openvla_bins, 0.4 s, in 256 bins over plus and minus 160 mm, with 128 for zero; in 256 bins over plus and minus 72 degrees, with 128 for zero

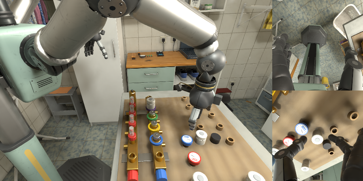R 226 114 528, 4 85 53, 61 -44 66, 50, tips 0 -35 145, 23 99 132, 0 33 147, -23 94 136. L -241 -221 853, 4 85 52, 83 26 -49, 126, tips 0 76 145, 23 -74 147, 0 -74 147, -23 -74 147. Base. Camera 482, -4 -85 -52

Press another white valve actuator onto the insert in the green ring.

144 147 124 127 124 126 101 128 128 128 128 128 128 128 128 128 128 128 128 128 128 128 128 128 128 255 128 128 128 128 128 128 128 128 128 128 128 128 128 128 128
